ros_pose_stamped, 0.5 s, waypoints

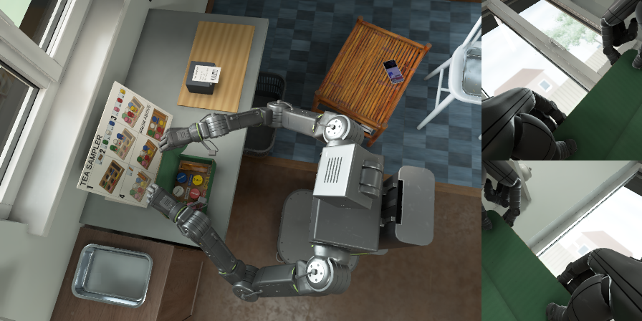R 649 -85 1094, 73 26 -63, 53 37 76, 4, tips 14 28 103, 20 49 104, 5 40 103, -8 34 51, -17 33 46. L 646 61 1093, 74 -23 -63, -54 35 -76, 3, tips 14 -32 103, 20 -52 105, 5 -43 104, -8 -34 51, -18 -33 46. Base. Camera 222 199 2095, 15 -27 -95, -98 -19 -10
right_pose: {position: {x: 0.6492, y: -0.0853, z: 1.0936}, orientation: {x: 0.454, y: 0.781, z: 0.328, w: 0.277}}
right_gripper: {position: 0.0040}
right_thumb: {thumb_x: 0.0138, thumb_y: 0.0281, thumb_z: 0.1029}
right_index: {index_x: 0.0196, index_y: 0.0491, index_z: 0.1042}
right_middle: {middle_x: 0.0051, middle_y: 0.0403, middle_z: 0.1027}
right_ring: {ring_x: -0.0079, ring_y: 0.0337, ring_z: 0.0512}
right_little: {little_x: -0.0171, little_y: 0.0329, little_z: 0.0461}
left_pose: {position: {x: 0.6457, y: 0.0615, z: 1.0927}, orientation: {x: -0.469, y: 0.771, z: -0.321, w: 0.286}}
left_gripper: {position: 0.0026}
left_thumb: {thumb_x: 0.0142, thumb_y: -0.0323, thumb_z: 0.1032}
left_index: {index_x: 0.0197, index_y: -0.0522, index_z: 0.1045}
left_middle: {middle_x: 0.0050, middle_y: -0.0429, middle_z: 0.1040}
left_ring: {ring_x: -0.0081, ring_y: -0.0335, ring_z: 0.0510}
left_little: {little_x: -0.0176, little_y: -0.0330, little_z: 0.0461}
base: {forward: 0.0000, left: 0.0000, turn_left: 0.000}

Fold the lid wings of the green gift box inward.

right_pose: {position: {x: 0.6181, y: -0.0867, z: 1.0688}, orientation: {x: 0.416, y: 0.738, z: 0.417, w: 0.329}}
right_gripper: {position: 0.0000}
right_thumb: {thumb_x: 0.0133, thumb_y: 0.0391, thumb_z: 0.0999}
right_index: {index_x: 0.0180, index_y: 0.0385, index_z: 0.1016}
right_middle: {middle_x: 0.0039, middle_y: 0.0321, middle_z: 0.0997}
right_ring: {ring_x: -0.0079, ring_y: 0.0336, ring_z: 0.0482}
right_little: {little_x: -0.0174, little_y: 0.0340, little_z: 0.0432}
left_pose: {position: {x: 0.6152, y: 0.0620, z: 1.0679}, orientation: {x: -0.431, y: 0.728, z: -0.411, w: 0.339}}
left_gripper: {position: 0.0000}
left_thumb: {thumb_x: 0.0126, thumb_y: -0.0436, thumb_z: 0.0988}
left_index: {index_x: 0.0188, index_y: -0.0453, index_z: 0.1026}
left_middle: {middle_x: 0.0045, middle_y: -0.0358, middle_z: 0.1000}
left_ring: {ring_x: -0.0080, ring_y: -0.0340, ring_z: 0.0485}
left_little: {little_x: -0.0177, little_y: -0.0340, little_z: 0.0439}
